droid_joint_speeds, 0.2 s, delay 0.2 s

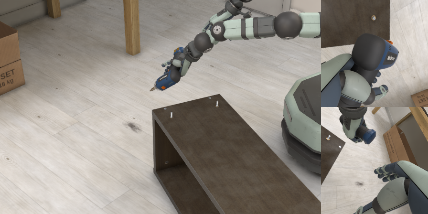R joints 136 -4 41 94 40 -6 7, 561 -12 536, 0 0 -100, 100 0 0, 81, tips 13 -10 103, 18 89 104, 3 90 105, -11 90 102. L joints 98 10 53 43 26 -22 125, 762 102 475, 88 -42 -24, 28 3 96, 18, tips 14 -26 103, 17 -59 105, 3 -55 104, -10 -52 102. Torso joints 253. Camera 785 1824 1456, 0 -83 -56, -100 1 -1

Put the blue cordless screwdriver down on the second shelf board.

[0.00, 0.00, 0.00, 0.00, 0.00, 0.00, 0.00, 0.00, 0.000, 0.000, 0.000, 0.000, 0.000, 0.000, 0.000, 0.000, 0.000, 0.000, 0.000, 0.000, 0.18, 0.05, -0.29, 0.25, 0.00, 0.00, -0.44, 0.80, 0.000, 0.000, 0.000, 0.000, 0.000, 0.000, 0.000, 0.000, 0.000, 0.000, 0.000, 0.000, 0.000]
